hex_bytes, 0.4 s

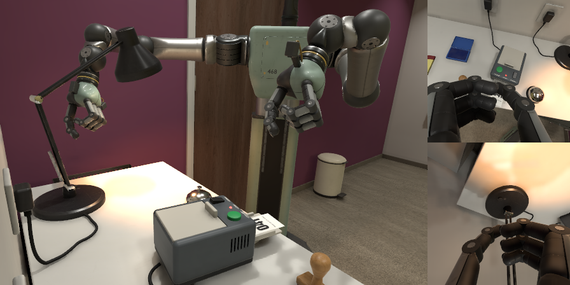R -380 198 746, -6 87 -50, 98 -4 -18, 0, tips 0 0 145, 23 11 108, 0 11 109, -23 11 108. L 121 110 506, -48 76 -44, -70 -3 71, 0, tips 0 0 145, 23 -11 108, 0 -11 108, -23 -11 108. Camera 1160, 1 27 96, 100 -3 0

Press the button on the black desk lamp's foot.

7D77E96B2800800800FFF800800800800800800800800800800800800801801801800800800FFF800800800800800800800800800800800800
